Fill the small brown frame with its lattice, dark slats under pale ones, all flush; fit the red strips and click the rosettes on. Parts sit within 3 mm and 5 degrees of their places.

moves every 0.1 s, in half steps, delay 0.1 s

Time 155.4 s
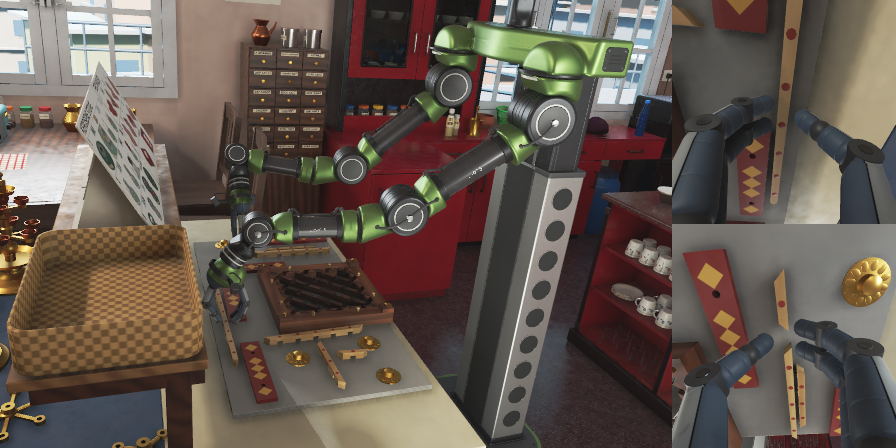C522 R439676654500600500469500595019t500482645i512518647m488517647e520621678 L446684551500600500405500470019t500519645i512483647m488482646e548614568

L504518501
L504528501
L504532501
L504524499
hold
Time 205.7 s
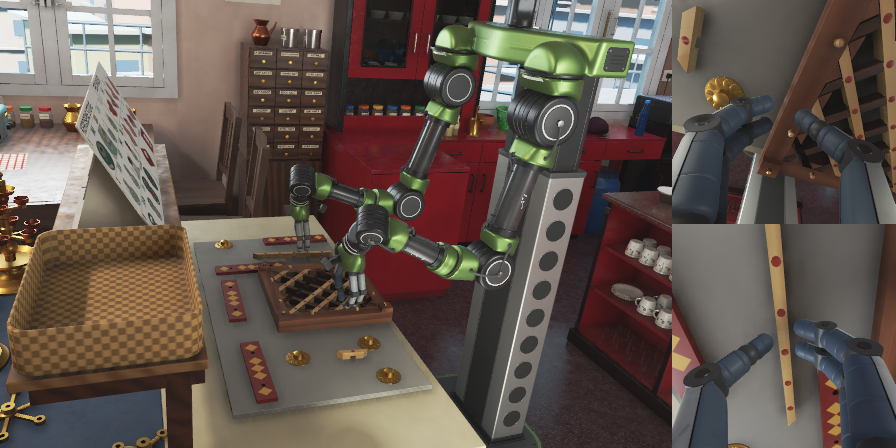C522 R485685663509599493523491403020t500481645i512518647m488518647e564647676 L518674564500600500446500584020t500519646i512482647m488482647e605648573

R504522501496502518500
R504532501
R503530499
hold
L500500500
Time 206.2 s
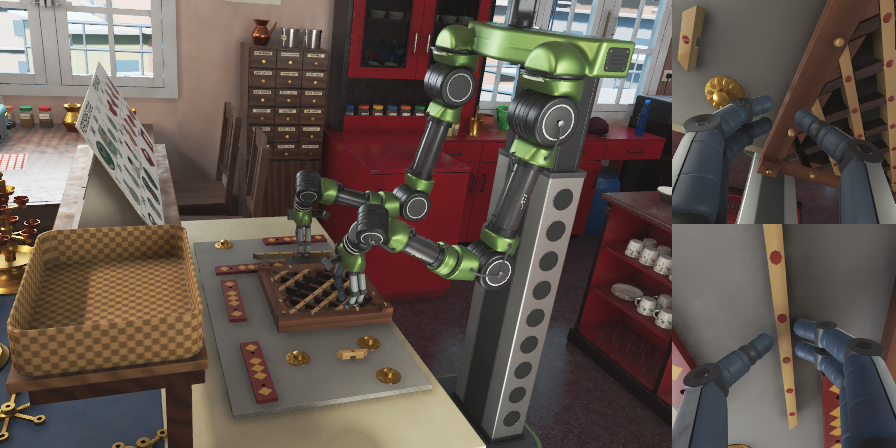C522 R486690663503600492523492403020t500481645i512518647m488518647e569648677 L518674564500600500446500584020t500519646i512482647m488482647e605648573

hold
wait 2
Rt500504501i500494500m500495500
hold
Rt500505500i500494500m500495500
Rt500506500i500494500m500495500
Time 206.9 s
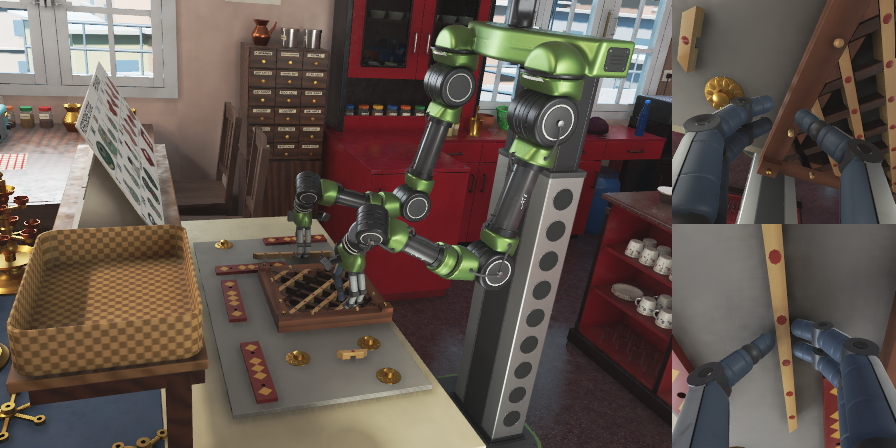C522 R486690663502600492523492403011t500485646i512513647m488513647e569648677 L517674564500600500446500584020t500519646i512482647m488482647e605648573

Rt500501500i500499500m500495500
Rt500504498i500496498m500497499
R502488501t500511495i500491496m500492497
R502478501t500518491i500486494m500488494
R502478501t500519490i500484493m500486493
Rm500485493
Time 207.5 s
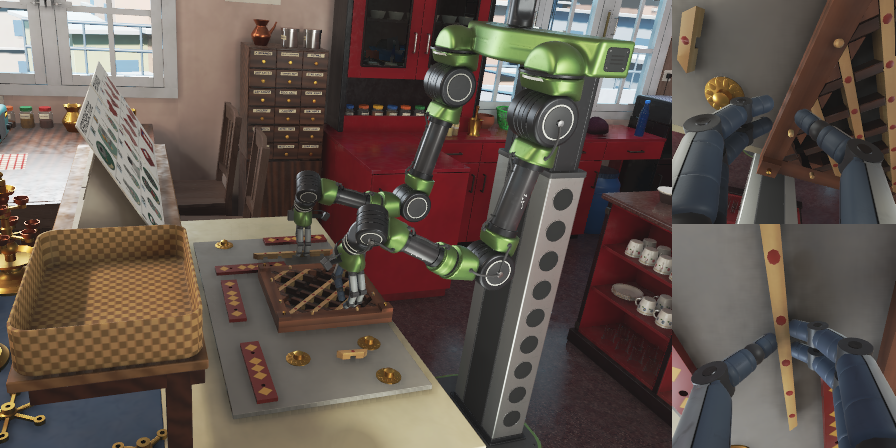C522 R486688663502600492523492403007t500488645i512511647m488511647e569648677 L517674564500600500446500584020t500519646i512482647m488482647e605648573

R502494501t500518492
Rt500517492
hold
hold
R502494501 L502494501
R502480501e500482500 L502480501e498482499
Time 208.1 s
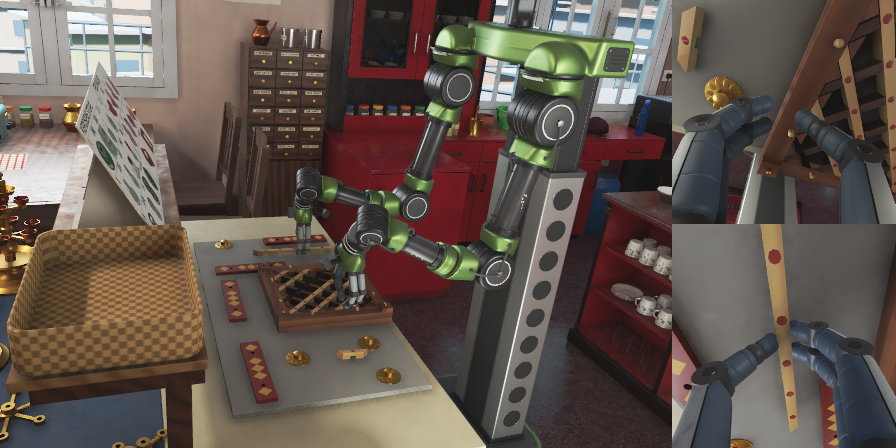C522 R486687663502600492523492403007t500488644i512511647m488511647e569648677 L517674564500600500446500584020t500519646i512482647m488482647e605648573

R502462501e500464500 L502462501e498464499
R500448500e500448500 L502448501e498448499
R502448501e500446500 L503448499e498446499
R502460501e500456500 L503460499e498456499
R502476501
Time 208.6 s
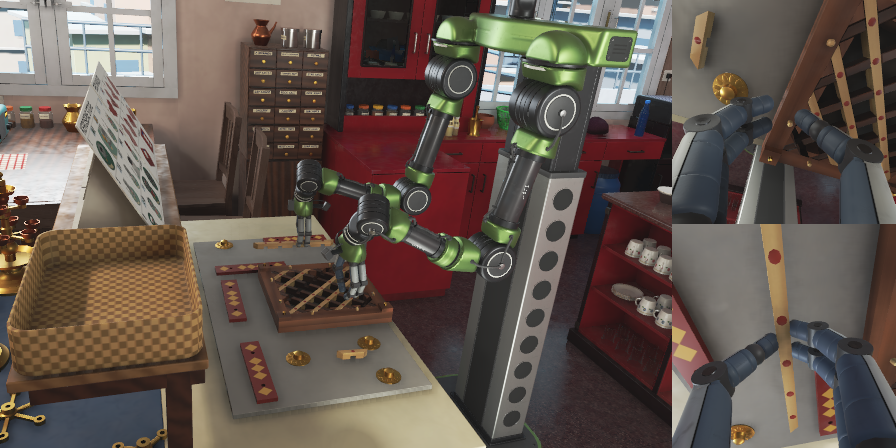C522 R486679663502600492523492403007t500488644i512511647m488511647e569639677 L517666564500600500446500584020t500519646i512482647m488482647e604640573

L502490501
hold
hold
R504476489496514511500
R506454475493528527500
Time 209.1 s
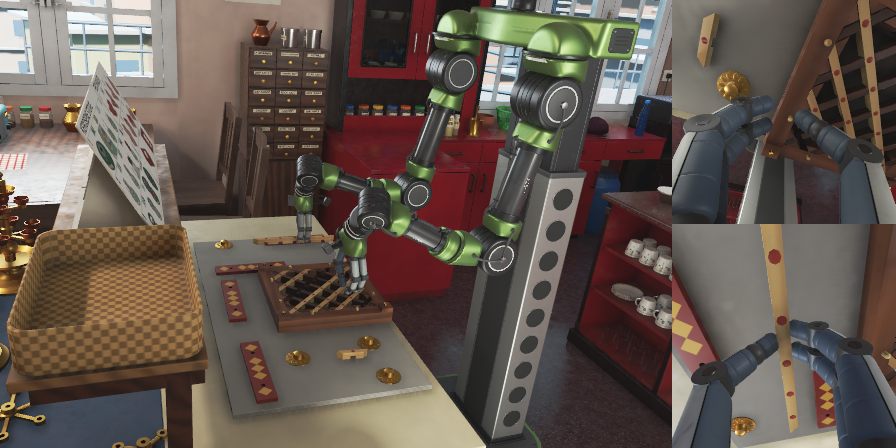C522 R485677663502600492523492403007t500488644i512511647m488511647e569638677 L517664564500600500446500584020t500519646i512482647m488482647e605638573

R512446458481544553500
R516450444469558570500
R517454428451572572500
R516454417438582562500
R514464406424588539500
